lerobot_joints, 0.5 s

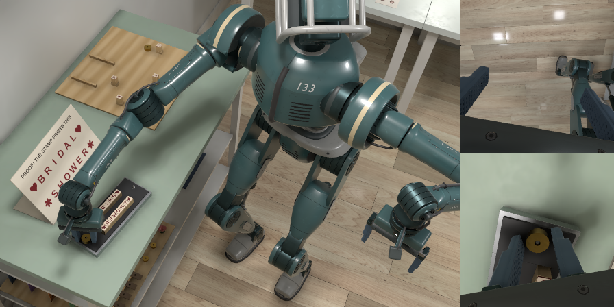R joints 68 14 -59 29 -123 83 -25, 634 -249 39, 1 -1 -100, 59 -81 1, 34. L joints -42 84 68 120 100 -115 27, 296 433 302, 0 0 -100, 0 -100 0, 110. Torso joints 380. Base. Camera 1044 499 1456, -50 -35 -79, -63 78 5
{"right_j1.pos": 68.4, "right_j2.pos": 14.0, "right_j3.pos": -58.6, "right_j4.pos": 29.1, "right_j5.pos": -122.7, "right_j6.pos": 82.9, "right_j7.pos": -24.7, "right_grip.pos": 31, "left_j1.pos": -41.7, "left_j2.pos": 84.0, "left_j3.pos": 68.3, "left_j4.pos": 120.0, "left_j5.pos": 99.8, "left_j6.pos": -115.0, "left_j7.pos": 27.1, "left_grip.pos": 100, "t1.pos": 380.1, "forward.pos": 0.0, "left.pos": 0.0, "turn_left.pos": 0.0}

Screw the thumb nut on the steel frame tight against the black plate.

{"right_j1.pos": 67.7, "right_j2.pos": 14.1, "right_j3.pos": -56.4, "right_j4.pos": 29.7, "right_j5.pos": -124.6, "right_j6.pos": 83.3, "right_j7.pos": -55.3, "right_grip.pos": 11, "left_j1.pos": -41.8, "left_j2.pos": 84.0, "left_j3.pos": 68.3, "left_j4.pos": 120.1, "left_j5.pos": 99.8, "left_j6.pos": -115.0, "left_j7.pos": 27.1, "left_grip.pos": 100, "t1.pos": 380.4, "forward.pos": 0.0, "left.pos": 0.1, "turn_left.pos": 0.0}
